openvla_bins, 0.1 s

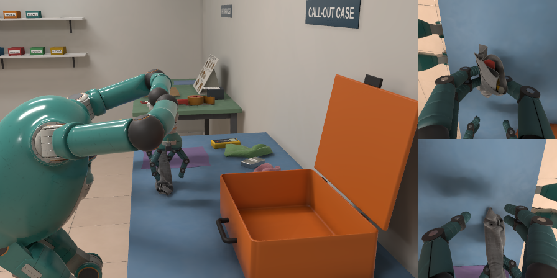R -131 118 1541, 1 96 27, -99 5 -13, 60, tips 0 -39 146, 12 38 147, -12 38 147. L -171 82 1673, 2 96 27, 99 -6 14, 17, tips 0 18 144, 12 -17 146, -12 -15 146. Base. Camera 1419, -1 -96 -27

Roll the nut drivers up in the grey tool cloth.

128 128 128 128 128 128 121 128 128 128 128 128 128 128 128 128 128 128 128 128 128 128 5 128 128 128 128 128 128 128 128 128 128 128 128
